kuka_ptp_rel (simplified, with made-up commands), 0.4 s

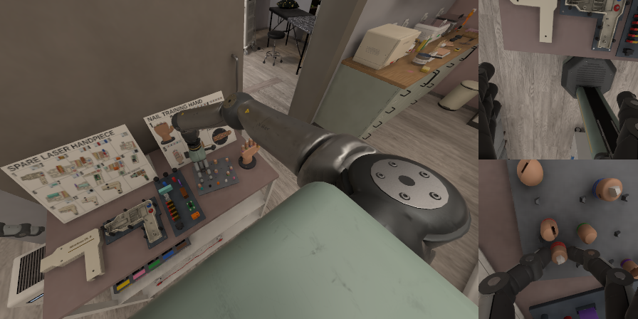R joints 82 7 -124 45 -62 22 -36, 624 -152 34, -11 2 -99, -98 18 11, 14, tips 0 -16 145, 23 99 133, 0 16 146, -23 99 133. L joints -17 134 23 124 -64 34 -123, 427 340 390, 0 0 -100, 0 -100 0, 126, tips 0 76 145, 23 -74 147, 0 -74 147, -23 -74 147. Torso joints 817. Base. Head -35 53. Camera 116 -41 745, 49 -34 -80, -57 -82 0

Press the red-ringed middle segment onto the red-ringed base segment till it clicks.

R: PTP_REL {A1 5.13, A2 7.59, A3 4.31, A4 16.11, A5 -2.89, A6 -5.90, A7 3.80}
R: GRIP(0.0)
R: SET_index({index_x 0.0, index_y -7.9, index_z 5.9})
R: SET_ring({ring_x 0.0, ring_y -7.9, ring_z 5.9})
L: PTP_REL {A1 0.07, A2 -0.01, A3 0.04, A4 0.12, A5 -0.01, A6 -0.01, A7 0.10}
